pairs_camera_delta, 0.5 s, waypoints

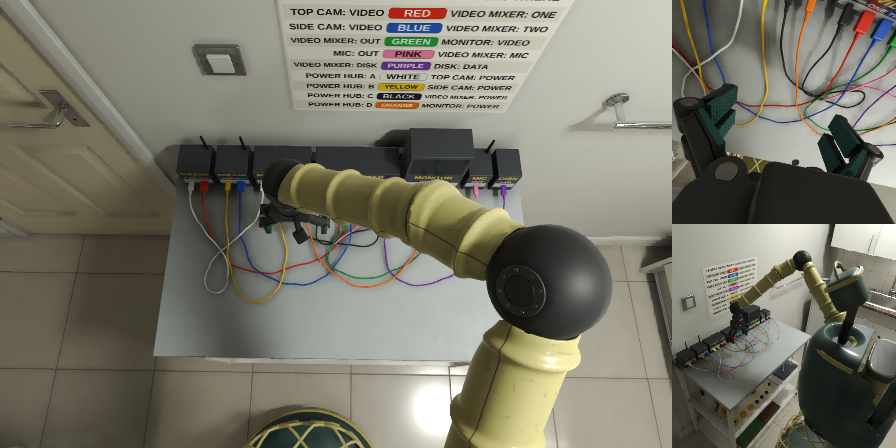R -89 -1 1026, 0 32 95, 100 1 0, 112. Base. Camera 1119, 0 -33 -94

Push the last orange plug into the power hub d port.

position x=-2 y=+39 z=-38 rotation rx=-0.7 ry=+0.0 rz=+0.0 grip=+1 | base forward=+0 left=+0 turn_left=+0.0
